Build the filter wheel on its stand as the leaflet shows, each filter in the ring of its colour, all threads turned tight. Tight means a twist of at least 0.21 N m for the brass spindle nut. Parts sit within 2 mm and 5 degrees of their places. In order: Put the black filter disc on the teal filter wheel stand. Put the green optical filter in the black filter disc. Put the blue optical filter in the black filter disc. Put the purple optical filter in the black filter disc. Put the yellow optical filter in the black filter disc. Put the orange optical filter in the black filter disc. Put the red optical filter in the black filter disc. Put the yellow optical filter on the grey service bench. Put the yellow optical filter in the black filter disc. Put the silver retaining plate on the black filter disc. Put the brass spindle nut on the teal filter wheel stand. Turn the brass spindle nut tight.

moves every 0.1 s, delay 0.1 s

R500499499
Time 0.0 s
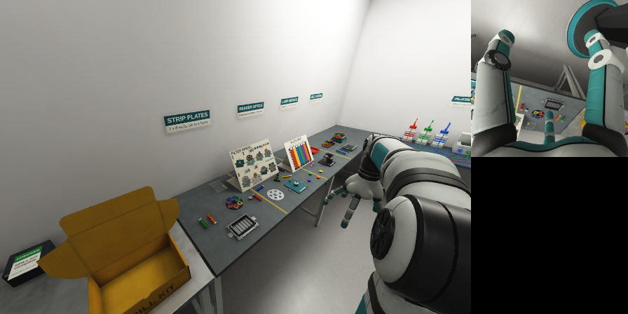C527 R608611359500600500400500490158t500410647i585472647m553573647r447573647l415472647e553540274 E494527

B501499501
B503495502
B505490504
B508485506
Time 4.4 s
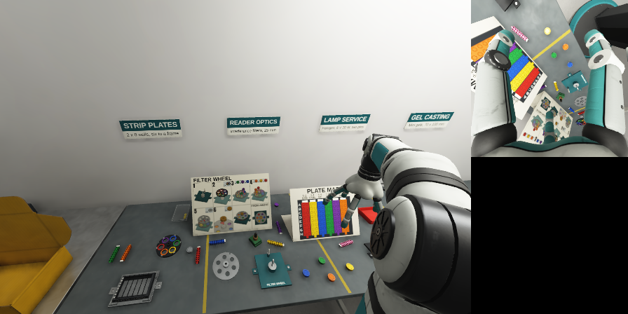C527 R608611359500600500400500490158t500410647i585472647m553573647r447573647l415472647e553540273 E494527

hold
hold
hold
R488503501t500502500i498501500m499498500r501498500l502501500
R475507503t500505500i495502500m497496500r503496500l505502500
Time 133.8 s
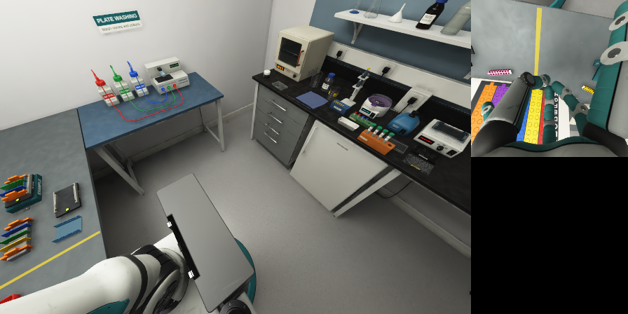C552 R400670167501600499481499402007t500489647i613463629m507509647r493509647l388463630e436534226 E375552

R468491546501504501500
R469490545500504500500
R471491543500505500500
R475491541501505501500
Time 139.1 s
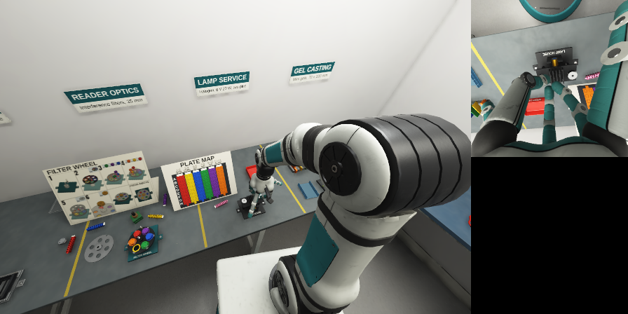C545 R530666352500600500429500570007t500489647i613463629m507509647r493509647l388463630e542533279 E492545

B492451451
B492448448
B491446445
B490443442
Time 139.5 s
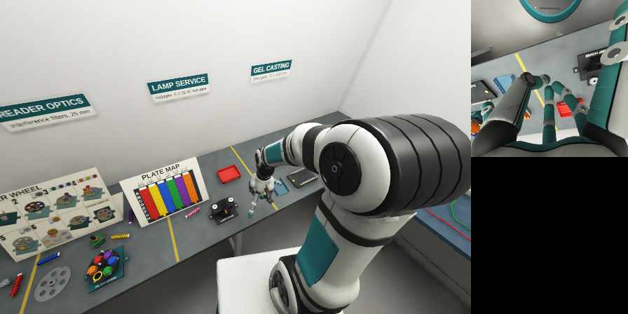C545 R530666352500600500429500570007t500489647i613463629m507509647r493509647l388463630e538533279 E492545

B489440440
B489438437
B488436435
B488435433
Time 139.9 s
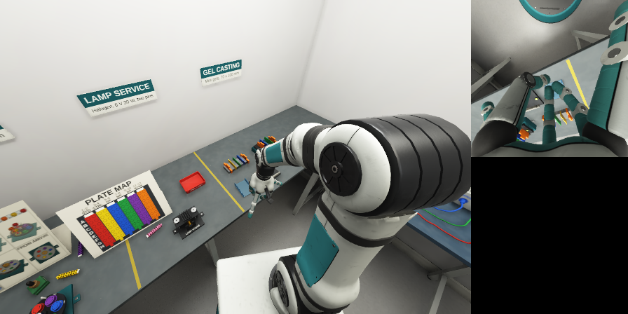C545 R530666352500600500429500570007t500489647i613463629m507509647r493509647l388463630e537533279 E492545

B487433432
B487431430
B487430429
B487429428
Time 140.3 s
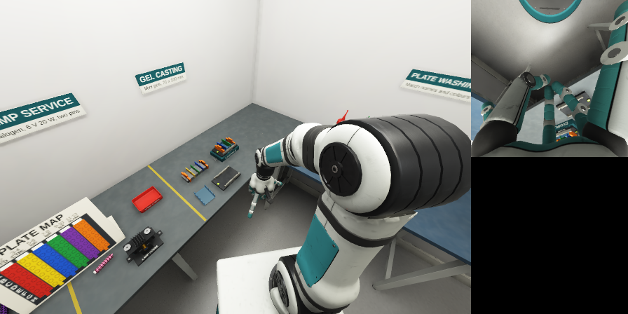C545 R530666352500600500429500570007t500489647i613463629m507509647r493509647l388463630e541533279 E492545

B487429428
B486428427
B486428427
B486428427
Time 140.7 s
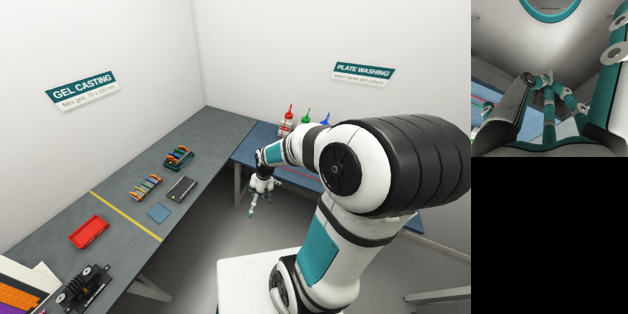C545 R530666352500600500429500570007t500489647i613463629m507509647r493509647l388463630e541533279 E492545

B486429427
B487430428
B487430429
B487431430
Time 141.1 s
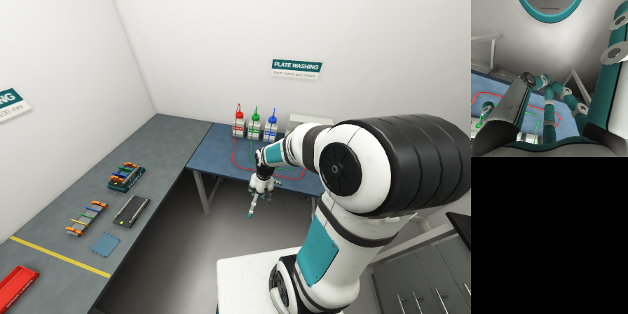C545 R530666352500600500429500570007t500489647i613463629m507509647r493509647l388463630e537533279 E492545

B487432431
B488434433
B488436435
B489438437
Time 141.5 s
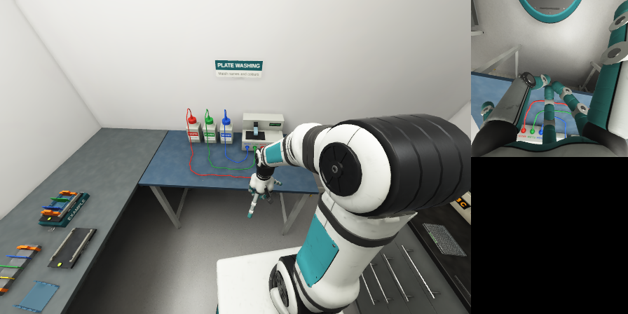C545 R530666352500600500429500570007t500489647i613463629m507509647r493509647l388463630e537533279 E492545

B490441439
B490443442
B490446445
B491448448
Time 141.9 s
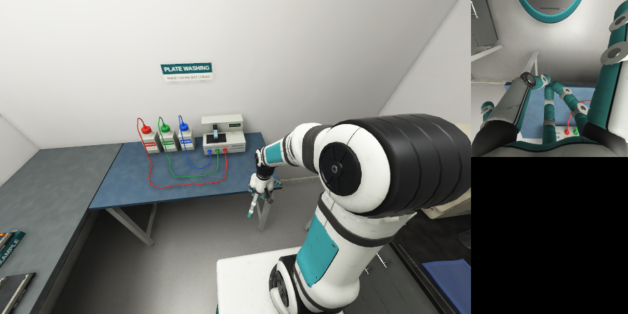C545 R530666352500600500429500570007t500489647i613463629m507509647r493509647l388463630e537533279 E492545

B492451450
B493455454
B493458458
B494462461
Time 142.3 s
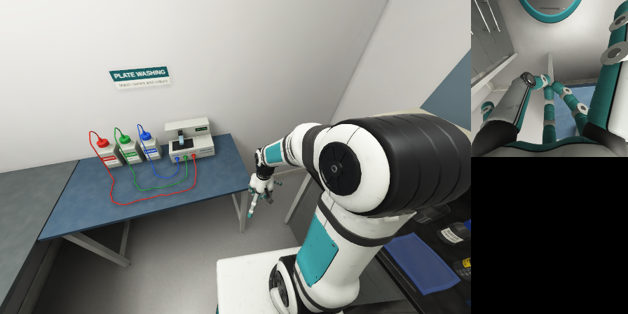C545 R529666352500600500429500570007t500489647i613463629m507509647r493509647l388463630e538533279 E492545

B495465465
B496469469
B496473473
B496477476
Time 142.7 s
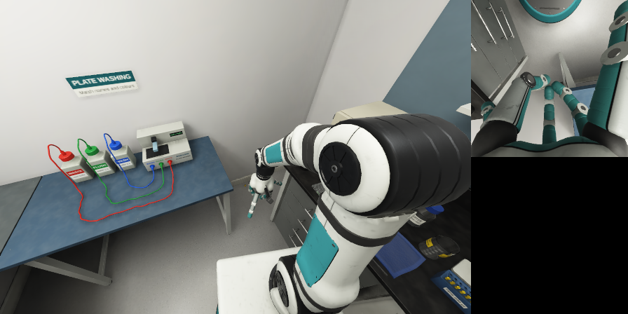C545 R529666352500600500429500570007t500489647i613463629m507509647r493509647l388463630e539533279 E492545

B497481481
B498486485
B499490490
B499494494
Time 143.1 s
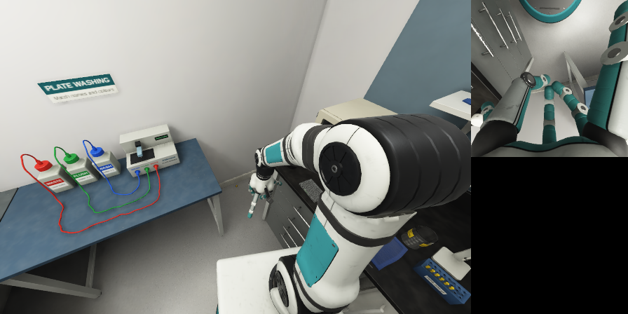C545 R529666352500600500429500570007t500489647i613463629m507509647r493509647l388463630e540533279 E492545

hold
hold
hold
hold
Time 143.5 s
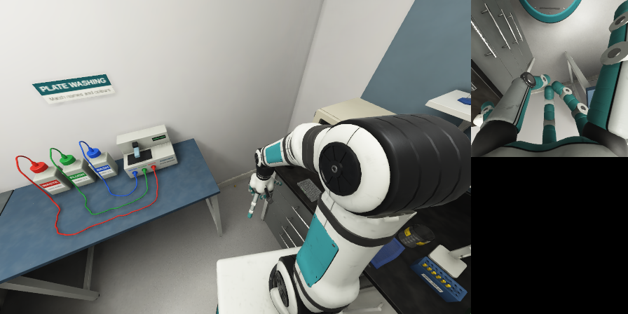C545 R530666352500600500429500570007t500489647i613463629m507509647r493509647l388463630e541533279 E492545

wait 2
R501502499
R501505499e500505500
R501508500e500510499
R501511500e500513498
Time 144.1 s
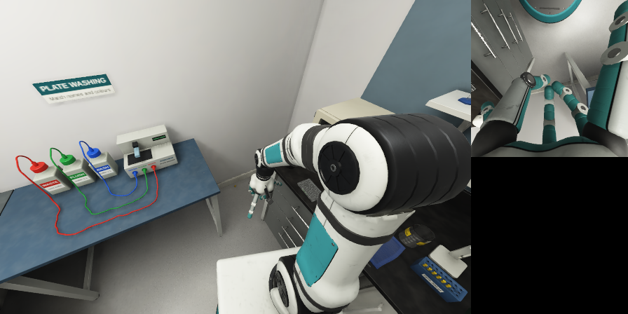C545 R530666352500600500429500570007t500489647i613463629m507509647r493509647l388463630e541534280 E492545

R501514499e500515499
R501517499e500518499
R501520500e500520500
R501522500e500521502
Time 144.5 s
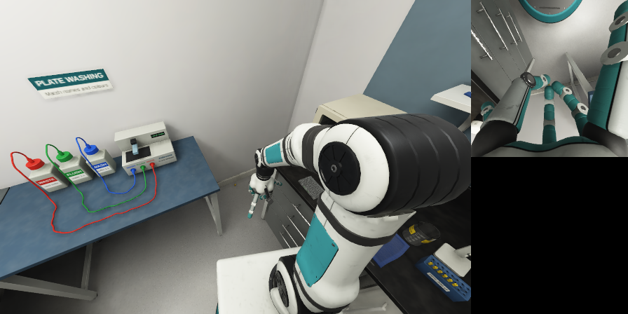C545 R530666352500600500429500570007t500489647i613463629m507509647r493509647l388463630e541533280 E492545

R501525499e499521504
R501523499e500521502
R501521499e500521500
R501520499e500521500
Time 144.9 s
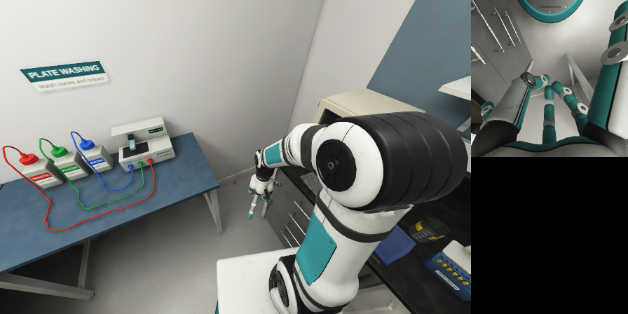C545 R530668352500600500429500570007t500489647i613463629m507509647r493509647l388463630e541533281 E492545

R501520499e500521501
R501519500e500520499
R501519500e500521499
R501520499e500521499
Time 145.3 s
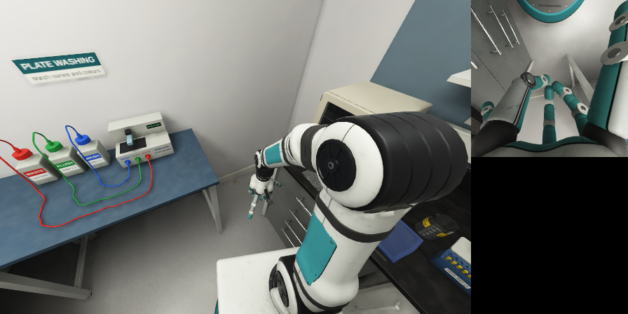C545 R530668352500600500429500570007t500489647i613463629m507509647r493509647l388463630e541533281 E492545

R501521499e500521500
R501520500e500521500
R500520500e500521500
R500520499e500521499
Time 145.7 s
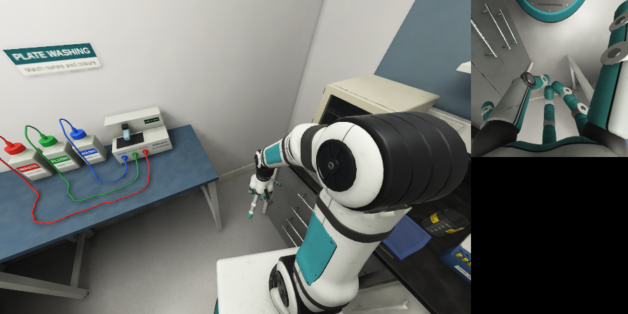C545 R530668352500600500429500570007t500489647i613463629m507509647r493509647l388463630e541534281 E492545

R501521499e500521500
R501520499e500521500
R501519500e500520500
R501519500e500520500
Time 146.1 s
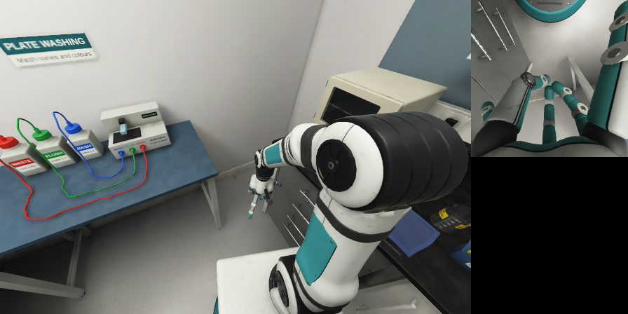C545 R530668352500600500429500570007t500489647i613463629m507509647r493509647l388463630e541533281 E492545

R501519499e500520500
R501519499e500520499
R501520500e500521501
R501521500e500521501
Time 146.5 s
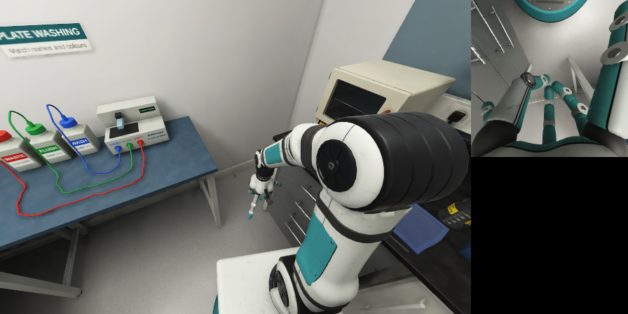C545 R530668352500600500429500570007t500489647i613463629m507509647r493509647l388463630e541533281 E492545

R500520499e500521499
R500520499e500521499
R501521499e500521501
R501520500e500520500
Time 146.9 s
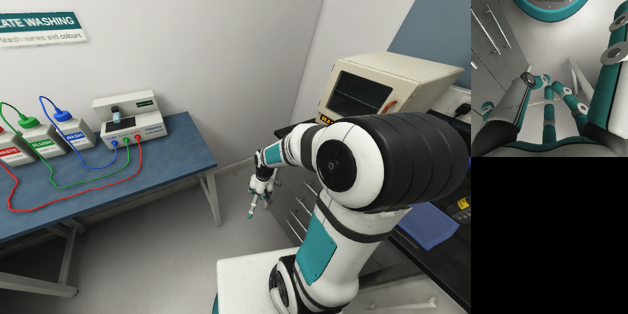C545 R530668352500600500429500570007t500489647i613463629m507509647r493509647l388463630e541533281 E492545

R501520500e500520500
R501518500e500520499
R501519499e500520499
R501519499e500520499
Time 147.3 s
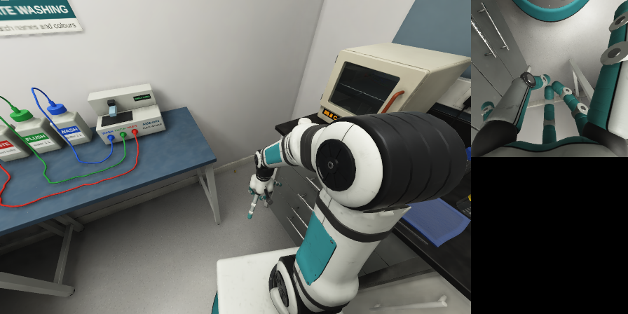C545 R530668352500600500429500570007t500489647i613463629m507509647r493509647l388463630e541533281 E492545

R500519499e500520500
R500518500e500520500
R501519500e500520500
R501520500e500520500
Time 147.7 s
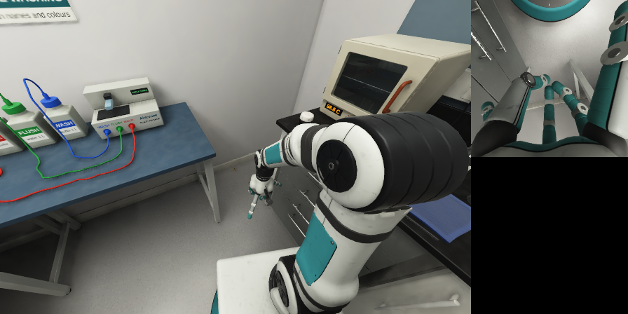C545 R530667352500600500429500570007t500489647i613463629m507509647r493509647l388463630e541533281 E492545

R501520499e500520500
R500519499e500520500
R501519500e500520500
R501519500e500520499
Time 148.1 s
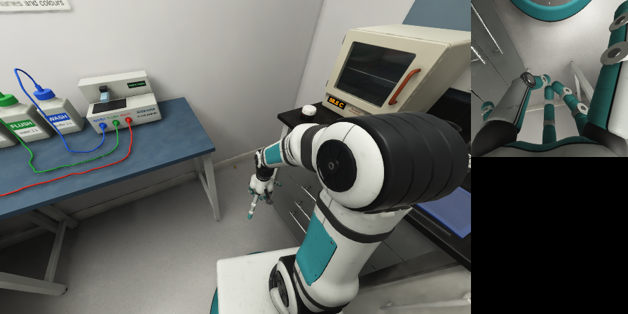C545 R530668352500600500429500570007t500489647i613463629m507509647r493509647l388463630e541533281 E492545

R501517500e500520498
R500514499e501519495
R500511500e501515496
R501508500e500510499
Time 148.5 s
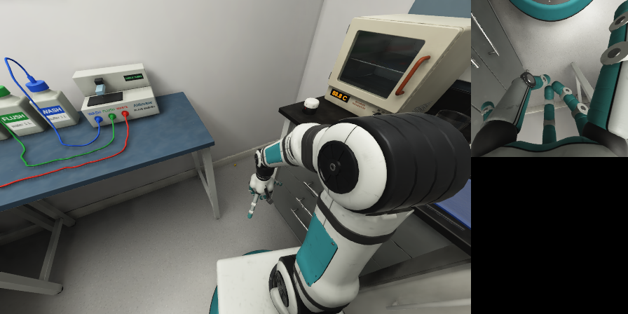C545 R530666352500600500429500570007t500489647i613463629m507509647r493509647l388463630e541533280 E492545

R501504500e500505500
hold
hold
hold
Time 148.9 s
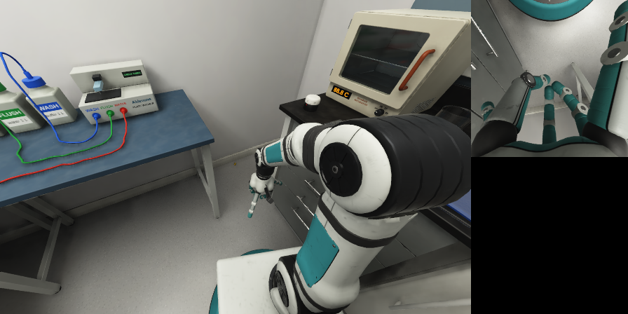C545 R530665352500600500429500570007t500489647i613463629m507509647r493509647l388463630e541533279 E492545

R500502499
R500505499e500504501
R501508500e500509500
R501512500e500513499
